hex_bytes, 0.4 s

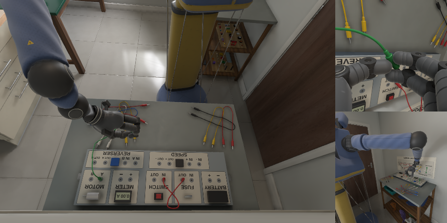R -95 638 273, 52 85 7, 84 -52 12, 0, tips 0 -10 159, 15 12 160, -15 2 157. Base. Camera 793, 7 86 51, 100 -8 0

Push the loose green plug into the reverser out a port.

70472874071E78CDA3FEF800800800800800800800800800800800800
